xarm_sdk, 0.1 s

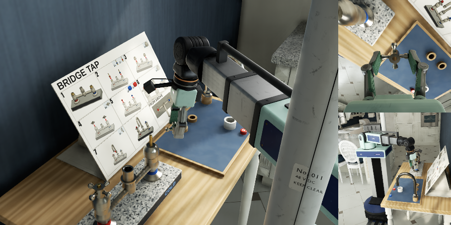R 374 550 123, -10 11 -99, 75 66 0, 58. Camera -357 144 724, 72 42 -55, 51 -86 0
arm.set_servo_cartesian([374.5, 549.5, 123.0, -179.7, -8.9, 131.1])
arm.set_gripper_position(512)

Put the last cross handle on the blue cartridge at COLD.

arm.set_servo_cartesian([323.6, 552.2, 173.7, -180.3, -8.9, 110.9])
arm.set_gripper_position(427)
